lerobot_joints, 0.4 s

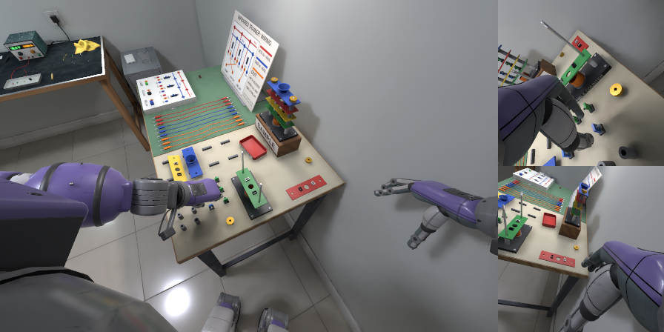R joints 17 93 -31 133 67 -32 28, 328 -249 200, -8 16 -98, 91 42 0, 96, tips 15 -12 123, 21 106 124, 4 106 125, -13 107 122. L joints 35 72 -74 127 8 -36 32, 305 208 55, 20 17 -97, -66 75 0, 16, tips 15 -24 124, 16 -68 125, 6 -43 74, -10 -40 65. Torso joints 523. Base. Camera 93 20 605, 56 16 -82, 27 -96 0
{"right_j1.pos": 17.2, "right_j2.pos": 92.8, "right_j3.pos": -30.9, "right_j4.pos": 132.8, "right_j5.pos": 66.7, "right_j6.pos": -32.3, "right_j7.pos": 28.1, "right_grip.pos": 100, "right_thumb_x.pos": 15.0, "right_thumb_y.pos": -12.1, "right_thumb_z.pos": 123.1, "right_index_x.pos": 21.1, "right_index_y.pos": 105.7, "right_index_z.pos": 124.2, "right_middle_x.pos": 4.0, "right_middle_y.pos": 106.3, "right_middle_z.pos": 125.3, "right_ring_x.pos": -12.5, "right_ring_y.pos": 106.7, "right_ring_z.pos": 121.6, "left_j1.pos": 34.9, "left_j2.pos": 72.1, "left_j3.pos": -73.9, "left_j4.pos": 127.2, "left_j5.pos": 7.7, "left_j6.pos": -36.4, "left_j7.pos": 32.2, "left_grip.pos": 17, "left_thumb_x.pos": 15.4, "left_thumb_y.pos": -24.4, "left_thumb_z.pos": 124.4, "left_index_x.pos": 15.6, "left_index_y.pos": -68.2, "left_index_z.pos": 125.1, "left_middle_x.pos": 6.4, "left_middle_y.pos": -43.1, "left_middle_z.pos": 73.6, "left_ring_x.pos": -10.1, "left_ring_y.pos": -40.3, "left_ring_z.pos": 65.3, "t1.pos": 522.7, "forward.pos": 0.0, "left.pos": 0.0, "turn_left.pos": 0.0}

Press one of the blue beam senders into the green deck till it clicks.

{"right_j1.pos": 17.2, "right_j2.pos": 92.8, "right_j3.pos": -30.9, "right_j4.pos": 132.8, "right_j5.pos": 66.7, "right_j6.pos": -32.3, "right_j7.pos": 28.1, "right_grip.pos": 100, "right_thumb_x.pos": 14.9, "right_thumb_y.pos": -12.0, "right_thumb_z.pos": 123.1, "right_index_x.pos": 21.1, "right_index_y.pos": 105.6, "right_index_z.pos": 124.3, "right_middle_x.pos": 3.9, "right_middle_y.pos": 106.3, "right_middle_z.pos": 125.3, "right_ring_x.pos": -12.6, "right_ring_y.pos": 106.7, "right_ring_z.pos": 121.6, "left_j1.pos": 33.7, "left_j2.pos": 70.9, "left_j3.pos": -73.9, "left_j4.pos": 125.1, "left_j5.pos": 6.1, "left_j6.pos": -35.3, "left_j7.pos": 32.8, "left_grip.pos": 11, "left_thumb_x.pos": 15.4, "left_thumb_y.pos": -27.3, "left_thumb_z.pos": 124.3, "left_index_x.pos": 15.7, "left_index_y.pos": -66.1, "left_index_z.pos": 125.1, "left_middle_x.pos": 6.4, "left_middle_y.pos": -44.2, "left_middle_z.pos": 74.0, "left_ring_x.pos": -9.1, "left_ring_y.pos": -40.3, "left_ring_z.pos": 66.0, "t1.pos": 522.7, "forward.pos": -0.1, "left.pos": 0.0, "turn_left.pos": 0.0}
